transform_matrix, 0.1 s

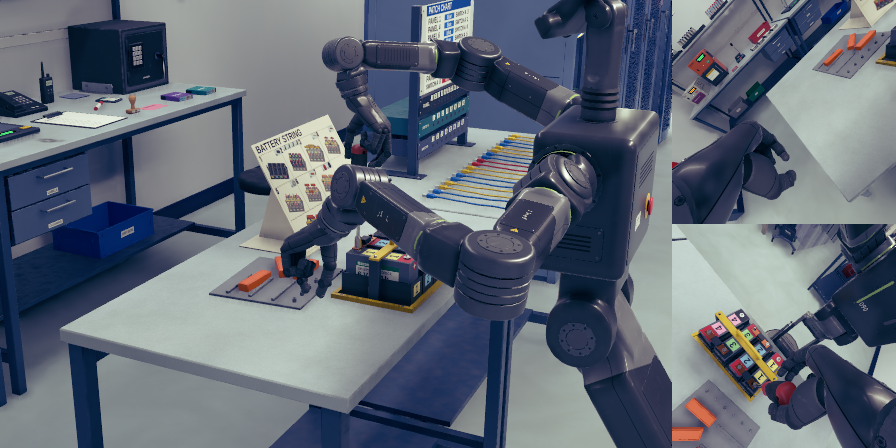R 491 -91 307, 30 8 -95, -92 -24 -31, 39, tips 15 20 125, 24 74 125, 6 73 126, -10 40 66, -21 39 59. L 367 372 201, 0 0 -100, -99 17 0, 6, tips 16 -32 124, 16 -62 126, 6 -43 74, -10 -40 66, -22 -39 59. Base. Camera -306 1658 792, 42 -85 -31, -90 -44 0
right matrix: 0.256 -0.919 0.299 0.491 -0.967 -0.242 0.083 -0.091 -0.004 -0.310 -0.951 0.307; gripper: 0.039; thumb: 0.015 0.020 0.125; index: 0.024 0.074 0.125; middle: 0.006 0.073 0.126; ring: -0.010 0.040 0.066; little: -0.021 0.039 0.059
left matrix: -0.166 -0.986 -0.003 0.367 -0.986 0.166 -0.003 0.372 0.004 0.003 -1.000 0.201; gripper: 0.006; thumb: 0.016 -0.032 0.124; index: 0.016 -0.062 0.126; middle: 0.006 -0.043 0.074; ring: -0.010 -0.040 0.066; little: -0.022 -0.039 0.059
base: 0.000 0.000 0.000

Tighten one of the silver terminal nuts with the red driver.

right matrix: 0.136 -0.942 0.306 0.490 -0.991 -0.128 0.045 -0.091 -0.003 -0.309 -0.951 0.307; gripper: 0.020; thumb: 0.015 0.032 0.125; index: 0.024 0.063 0.125; middle: 0.006 0.061 0.126; ring: -0.010 0.041 0.066
left matrix: -0.166 -0.986 -0.002 0.367 -0.986 0.166 -0.004 0.371 0.004 0.002 -1.000 0.201; thumb: 0.015 -0.032 0.124; little: -0.021 -0.039 0.059
